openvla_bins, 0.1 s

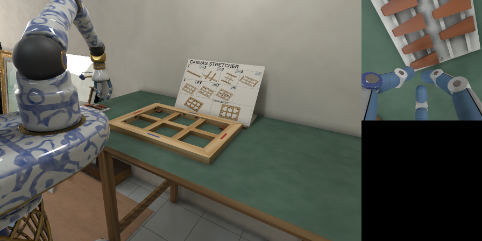R -416 -125 1151, -1 93 36, -10 -36 93, 17, tips 0 -20 146, 7 4 147, -19 11 149. Base. Camera 404, 3 -92 -38

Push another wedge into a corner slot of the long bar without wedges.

115 127 133 128 135 131 32 128 128 128 128 128 128 128 128 128 128 128 128
